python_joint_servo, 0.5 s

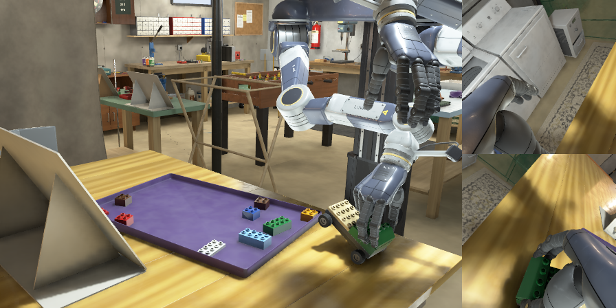R joints -59 62 -58 44 10 -88 90, 298 337 1030, 2 2 -100, 99 13 2, 57, tips 14 9 124, 24 82 126, 6 82 125, -10 43 56, -22 42 51. L joints 81 97 -64 116 69 -108 96, 406 402 1299, 15 -7 -99, -39 -92 1, 96, tips 15 12 123, 21 -106 124, 4 -106 125, -13 -107 122, -28 -104 102. Torso joints 752. Base. Camera 1008 854 1426, -54 -80 -27, -83 56 1
right.servo_j([-1.037, 1.074, -1.008, 0.772, 0.173, -1.528, 1.566])
right.gripper.move(0.057)
right.move_thumb(0.014, 0.009, 0.124)
right.move_index(0.024, 0.082, 0.126)
right.move_middle(0.006, 0.082, 0.125)
right.move_ring(-0.010, 0.043, 0.056)
right.move_little(-0.022, 0.042, 0.051)
left.servo_j([1.422, 1.696, -1.115, 2.019, 1.199, -1.884, 1.673])
left.gripper.move(0.096)
left.move_thumb(0.015, 0.012, 0.123)
left.move_index(0.021, -0.106, 0.124)
left.move_middle(0.004, -0.106, 0.125)
left.move_ring(-0.013, -0.107, 0.122)
left.move_little(-0.028, -0.104, 0.102)
torso.move(0.752)
base.move(0.000, 0.000, 0.000)

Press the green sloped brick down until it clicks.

right.servo_j([-0.842, 0.930, -1.051, 1.088, 0.097, -1.416, 1.724])
right.gripper.move(0.043)
right.move_thumb(0.017, 0.043, 0.118)
right.move_index(0.023, 0.065, 0.123)
right.move_middle(0.005, 0.066, 0.121)
right.move_little(-0.021, 0.042, 0.052)
left.servo_j([1.423, 1.697, -1.111, 2.018, 1.202, -1.885, 1.671])
torso.move(0.751)
